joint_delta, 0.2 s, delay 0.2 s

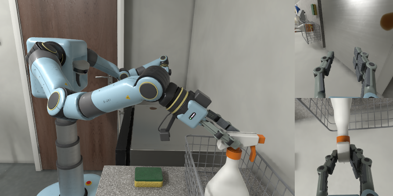R joints 52 49 58 49 -59 -17, 672 -683 1126, 84 -15 -52, 18 98 0, 25. L joints 57 11 60 62 -110 17, 621 163 1052, 0 -77 -64, 0 64 -77, 46. Torso joints 451. Camera 451 -1063 1340, 4 95 -30, 100 -3 4

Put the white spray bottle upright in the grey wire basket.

R506499495496489500529 L500500502501499501500
